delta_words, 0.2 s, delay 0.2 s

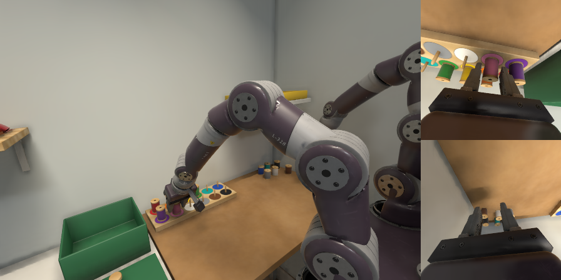R 412 313 782, -19 94 30, -82 1 -57, 42. L -149 394 614, -32 83 45, -83 -1 -56, 41. Base. Camera 1246, -2 25 97, 100 7 0

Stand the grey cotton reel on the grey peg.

R left 31 down 9 away 13 tipaway 4 tipleft 2 close 1 L right 9 up 39 near 20 ccw 1 B500500500
